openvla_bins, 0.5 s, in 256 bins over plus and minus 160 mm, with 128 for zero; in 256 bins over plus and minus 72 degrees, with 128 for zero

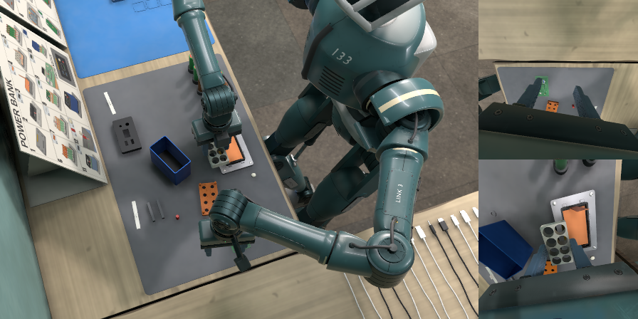R -59 -30 1571, -6 47 88, 93 -28 22, 44. L -30 192 1365, -5 47 88, -99 10 -11, 62. Base. Camera 1432, 6 -47 -88

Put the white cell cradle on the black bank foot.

155 114 145 125 121 131 80 128 128 128 128 128 128 143 128 128 128
